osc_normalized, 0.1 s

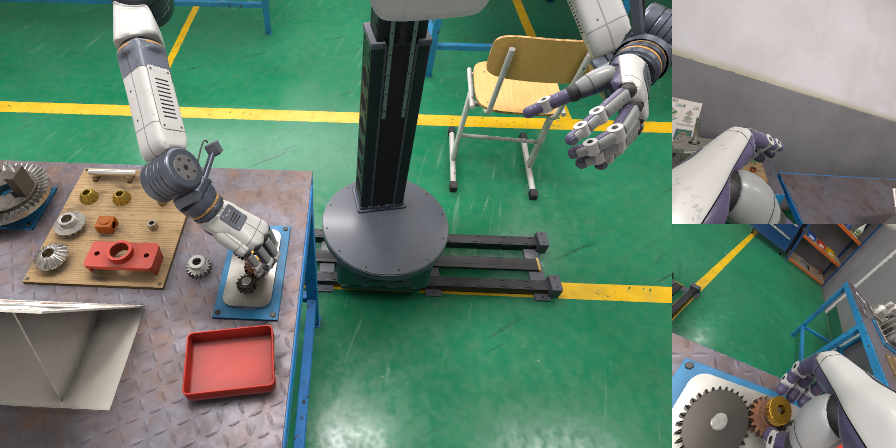R 492 -413 837, -1 -1 -100, 42 91 -1, 37, tips 16 21 124, 22 73 125, 4 73 125, -12 74 122, -27 76 110. L 602 -5 1184, 9 -89 -44, -93 8 -36, 96, tips 15 12 123, 21 -106 124, 4 -106 125, -13 -107 122, -28 -104 102. Base. Camera 1003 -337 1547, -62 10 -78, 15 99 0

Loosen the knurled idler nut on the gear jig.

[-0.001, -0.002, -0.001, -0.003, 0.008, -0.203, 0.23, 0.000, 0.000, 0.000, 0.000, 0.000, 0.000, 0.000, 0.000, 0.000, 0.000, 0.000, 0.000, 0.000, 0.000, 0.000, 0.000, 0.000, 0.000, 0.000, 0.000, 0.000, -1.00, 0.000, 0.000, 0.000, 0.000, 0.000, 0.000, 0.000, 0.000, 0.000, 0.000, 0.000, 0.000, 0.000, 0.000, 0.000, 0.000, 0.000, 0.000]
